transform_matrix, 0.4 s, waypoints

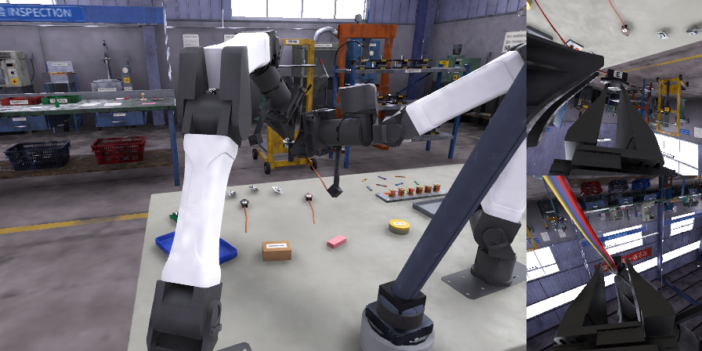R 419 -55 1018, 93 32 -15, -33 94 -4, 32. L 447 -38 1048, 33 -63 -71, 88 47 -1, 18. Camera -290 329 1233, 87 -36 -33, -38 -92 -1
right matrix: -0.131 -0.333 0.934 0.419 -0.091 0.942 0.323 -0.055 -0.987 -0.043 -0.154 1.018; gripper: 0.032
left matrix: -0.335 0.884 0.325 0.447 0.625 0.467 -0.626 -0.038 -0.705 -0.006 -0.709 1.048; gripper: 0.018

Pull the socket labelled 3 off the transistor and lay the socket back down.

right matrix: -0.126 -0.339 0.932 0.431 -0.093 0.940 0.329 -0.051 -0.988 -0.045 -0.150 1.019
left gripper: 0.013
